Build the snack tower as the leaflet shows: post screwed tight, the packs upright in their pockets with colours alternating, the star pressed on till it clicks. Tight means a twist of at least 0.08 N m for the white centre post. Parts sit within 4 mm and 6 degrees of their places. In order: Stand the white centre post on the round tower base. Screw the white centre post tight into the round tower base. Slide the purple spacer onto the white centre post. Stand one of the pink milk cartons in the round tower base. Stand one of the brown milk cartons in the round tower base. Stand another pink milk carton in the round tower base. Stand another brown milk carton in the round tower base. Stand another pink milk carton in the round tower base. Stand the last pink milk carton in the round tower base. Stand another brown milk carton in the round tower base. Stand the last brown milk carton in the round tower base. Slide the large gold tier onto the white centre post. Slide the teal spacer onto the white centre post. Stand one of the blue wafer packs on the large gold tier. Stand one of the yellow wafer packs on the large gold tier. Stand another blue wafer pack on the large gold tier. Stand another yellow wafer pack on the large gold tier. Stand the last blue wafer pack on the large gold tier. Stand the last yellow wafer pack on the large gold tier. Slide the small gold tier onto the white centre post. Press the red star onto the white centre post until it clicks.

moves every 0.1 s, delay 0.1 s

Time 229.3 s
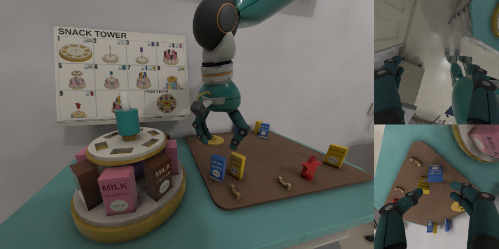C518 R521537322515597520420500560052t500465646i512534646m488534646e576443320 L405488222500600500582500557126t500575645i512426647m488426647e390448151 E465518

hold
hold
hold
hold
R501507499
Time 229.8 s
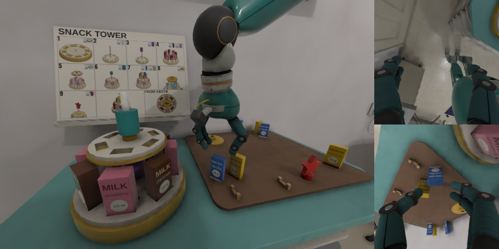C518 R521540322515597520420500560052t500465646i512534646m488534646e575444321 L405488222500600500582500557126t500575645i512426647m488426647e390448151 E465518

R502514499t500504500i500497500m500497500
R502517499i500498500m500498500
R501516500i500497500m500497500e493506503
R500514500t500504499i500497500m500497500e494505503
